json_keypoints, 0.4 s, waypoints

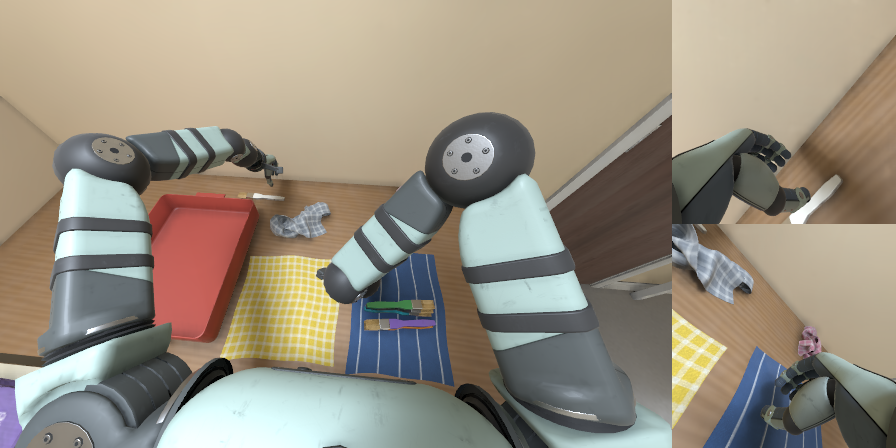R 374 -50 76, -2 -5 -100, 96 -29 0, 26, tips 13 20 105, 17 59 106, 3 59 105, -11 59 102. L 667 269 106, 0 0 -100, -100 -1 0, 39, tips 12 -13 104, 18 -65 105, 3 -65 105, -10 -66 102. Base. Head 5 55. Camera 127 8 641, 57 5 -82, 9 -100 0
{"right": {"points": [376.2, -43.5, 196.2, 351.7, -42.8, 76.5, 395.7, -56.3, 76.2], "thumb": [12.7, 20.1, 104.5], "index": [17.5, 58.7, 105.5], "middle": [3.3, 58.8, 105.3], "ring": [-10.8, 58.9, 102.2]}, "left": {"points": [667.2, 269.1, 225.9, 637.4, 268.8, 105.9, 696.7, 269.2, 105.8], "thumb": [12.4, -13.4, 104.4], "index": [17.6, -65.3, 105.1], "middle": [3.5, -65.2, 105.3], "ring": [-10.4, -66.5, 102.2]}, "base": [0.0, 0.0, 0.000], "head": [0.088, 0.961]}

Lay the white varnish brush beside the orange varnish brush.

{"right": {"points": [376.3, -43.8, 196.1, 351.6, -42.9, 76.4, 396.0, -56.6, 76.1], "thumb": [12.7, 20.2, 104.5], "index": [17.5, 59.3, 105.0], "middle": [3.3, 58.9, 105.3], "ring": [-10.3, 58.2, 102.1]}, "left": {"points": [666.9, 303.6, 153.9, 637.0, 302.9, 33.9, 696.3, 303.8, 33.8], "thumb": [11.8, -13.1, 104.6], "index": [17.6, -65.1, 105.6], "middle": [3.5, -65.4, 105.3], "ring": [-10.4, -66.3, 102.2]}}
